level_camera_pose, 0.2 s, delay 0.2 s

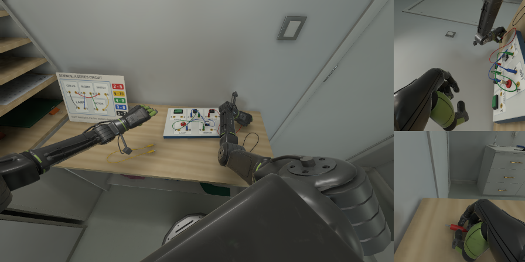R 310 614 603, 27 84 48, 91 -5 -41, 0, tips 17 35 106, 19 56 108, 7 43 66, -10 41 59, -21 41 52. L -221 451 476, 22 55 80, -81 57 -17, 10, tips 18 -29 106, 18 -65 107, 7 -43 74, -10 -40 67, -21 -39 60. Base. Head -29 50. Camera 641, 0 77 64, 100 0 0
R577654401527584548591495459000t500500500i500500500m500500500r500500500l500500500 L445613369522555580419557483010t500500500i500500500m500500500r500500500l500500500 B500500500 E500500

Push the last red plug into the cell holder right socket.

R567637402524580555595470502000t501506498i501493497m500501498r500501498l500500499 Lt500501500
